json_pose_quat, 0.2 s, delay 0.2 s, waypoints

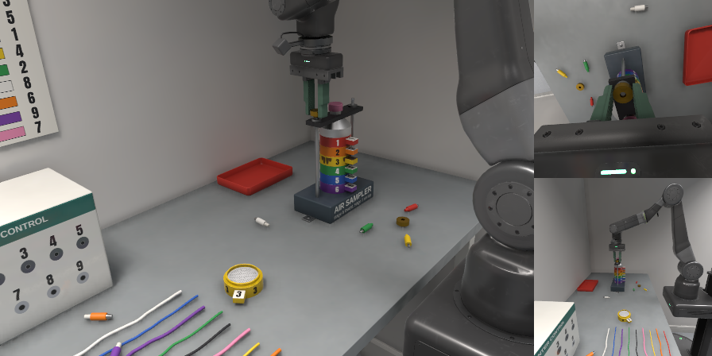R 526 -126 1053, 0 -1 -100, 99 -11 0, 27. Base. Camera -73 635 1323, 65 -65 -40, -72 -69 -5
{"arm": {"position": [0.526, -0.126, 1.053], "rotation": [0.001, 0.746, 0.666, -0.004], "gripper": 0.027}, "base": [0.000, 0.000, 0.000]}

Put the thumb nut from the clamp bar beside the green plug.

{"arm": {"position": [0.527, -0.127, 1.055], "rotation": [0.001, 0.438, 0.899, -0.002], "gripper": 0.000}}
